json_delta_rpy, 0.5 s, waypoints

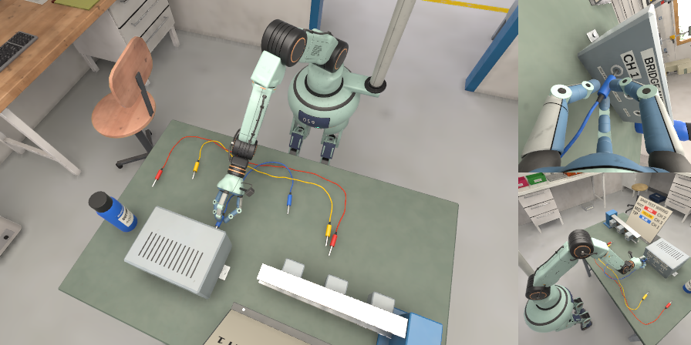R 691 -143 67, 91 0 -42, 22 -85 47, 18, tips 0 -17 146, 15 8 145, -15 8 145. Base. Camera 955 168 1005, -43 -24 -87, -38 92 -7

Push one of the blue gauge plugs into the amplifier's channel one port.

{"arm": {"position": {"x": 0.5, "y": 0.0, "z": -1.7}, "rotation": {"roll": 0.2, "pitch": 0.3, "yaw": 0.1}, "grip": 0.06, "thumb": {"thumb_x": 0.0, "thumb_y": 4.1, "thumb_z": -2.1}, "index": {"index_x": -6.6, "index_y": -2.8, "index_z": -2.3}, "middle": {"middle_x": 6.1, "middle_y": -2.8, "middle_z": -1.9}}, "base": {"forward": 0.4, "left": 0.6, "turn_left": 0.0}}
